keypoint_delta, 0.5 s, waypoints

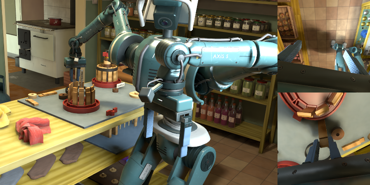R -327 512 1850, -4 99 9, -90 0 -45, 24. L 80 346 744, 0 100 0, -61 0 79, 110. Base. Camera 1446, 2 29 96, 100 -6 0

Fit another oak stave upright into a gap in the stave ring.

R448469479516497493518501516 L500500500 B500500500
